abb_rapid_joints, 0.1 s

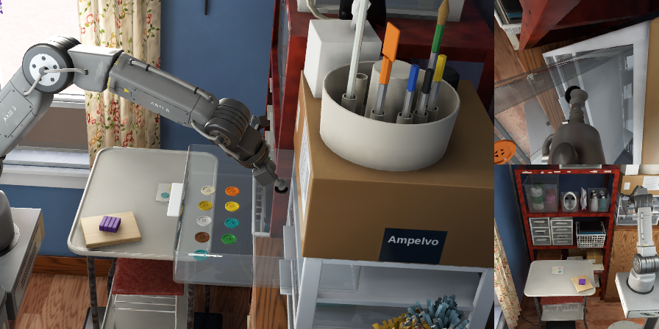R joints 85 30 -21 78 36 43 59, 0 -647 1202, 13 -59 -79, -3 -80 59, 40. Torso joints 565. Base. Camera -1229 -509 2063, 83 -4 -55, -1 -100 6
MoveAbsJ [85.0,30.3,-20.7,77.9,35.8,42.7,59.4], vmax, fine, tool0;
g_MoveTo 40.0;
Set_torso [564.7];
Set_base [0.0,0.0,0.0];

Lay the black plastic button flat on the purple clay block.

MoveAbsJ [84.0,29.8,-22.4,77.8,33.0,46.4,61.3], vmax, fine, tool0;
